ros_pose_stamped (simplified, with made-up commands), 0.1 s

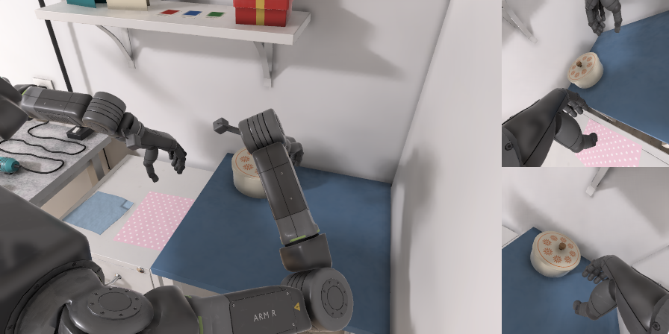R 578 -163 164, 10 2 -99, 99 10 10, 50, tips 15 15 124, 21 80 125, 4 80 125, -13 80 122, -28 82 109. L 464 86 134, 0 0 -100, -92 39 0, 48, tips 15 -16 124, 21 -78 125, 4 -79 125, -13 -79 122, -27 -81 109. Base. Camera -32 -460 681, 69 41 -60, 52 -86 0
right_pose: {position: {x: 0.5776, y: -0.1632, z: 0.1636}, orientation: {x: 0.670, y: 0.740, z: 0.041, w: 0.033}}
right_gripper: {position: 0.0501}
right_thumb: {thumb_x: 0.0150, thumb_y: 0.0146, thumb_z: 0.1241}
right_index: {index_x: 0.0211, index_y: 0.0796, index_z: 0.1254}
right_middle: {middle_x: 0.0037, middle_y: 0.0798, middle_z: 0.1254}
right_ring: {ring_x: -0.0127, ring_y: 0.0798, ring_z: 0.1217}
right_little: {little_x: -0.0278, little_y: 0.0821, little_z: 0.1090}
left_pose: {position: {x: 0.4644, y: 0.0862, z: 0.1340}, orientation: {x: 0.551, y: -0.835, z: 0.001, w: 0.000}}
left_gripper: {position: 0.0479}
left_thumb: {thumb_x: 0.0152, thumb_y: -0.0156, thumb_z: 0.1241}
left_index: {index_x: 0.0210, index_y: -0.0783, index_z: 0.1254}
left_middle: {middle_x: 0.0037, middle_y: -0.0786, middle_z: 0.1250}
left_ring: {ring_x: -0.0126, ring_y: -0.0790, ring_z: 0.1218}
left_little: {little_x: -0.0270, little_y: -0.0808, little_z: 0.1094}
base: {forward: 0.0000, left: 0.0000, turn_left: 0.000}

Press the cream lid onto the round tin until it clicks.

finished: true
